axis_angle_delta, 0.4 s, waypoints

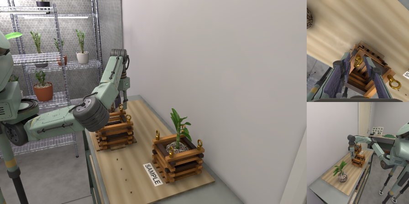R 650 60 984, 0 0 -100, 55 -83 0, 36. Base. Camera 396 -921 1454, 37 84 -41, 92 -39 2

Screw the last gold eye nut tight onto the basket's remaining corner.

position: -0.1 0.0 0.1; rotation: 0.00 0.00 1.00 49.4
base: 0.0 0.0 0.0
